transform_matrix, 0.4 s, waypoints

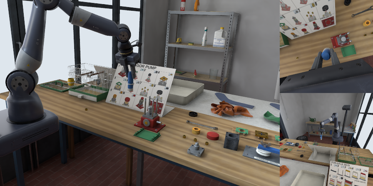R 449 -303 1087, 34 -1 -94, -1 -100 1, 27. Base. Camera -517 -927 1362, 82 48 -30, 52 -86 4
matrix: 0.941 -0.013 0.338 0.449 -0.010 -1.000 -0.012 -0.303 0.338 0.008 -0.941 1.087; gripper: 0.027
base: 0.000 0.000 0.000

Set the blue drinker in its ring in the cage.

matrix: 0.941 -0.013 0.338 0.449 -0.010 -1.000 -0.011 -0.304 0.338 0.007 -0.941 1.087; gripper: 0.022
base: 0.018 0.114 -0.001
